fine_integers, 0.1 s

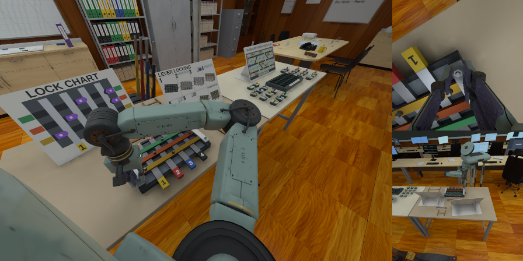R 338 322 70, 0 0 -100, -62 78 0, 19. Base. Camera 230 37 514, 65 32 -68, 44 -90 0
33755,32194,7009,10345,-29640,23,1873,0,0,0

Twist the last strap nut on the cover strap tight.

33737,32195,7028,17892,-25802,31,1877,-17,6,-1
